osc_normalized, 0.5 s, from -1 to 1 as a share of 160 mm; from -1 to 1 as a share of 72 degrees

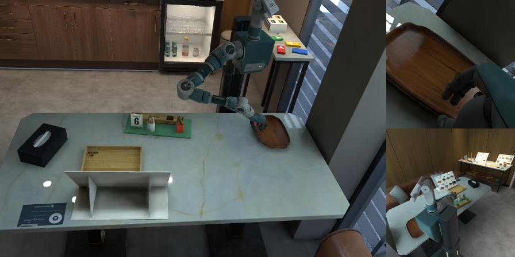R 378 -46 798, 4 15 -99, 25 96 16, 22, tips 15 28 124, 24 65 125, 6 65 125, -10 41 65, -22 39 59. Base. Camera 1700 -1039 2065, -71 31 -64, 33 94 9

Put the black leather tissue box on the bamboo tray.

[0.001, 0.001, 0.378, 0.000, 0.000, 0.000, 0.54, 0.000, 0.000, 0.000, 0.000, 0.000, 0.000, 0.000, 0.000, 0.000, 0.000, -0.006, 0.002, 0.004, 0.000, 0.006, 0.000, 0.000, 0.000]
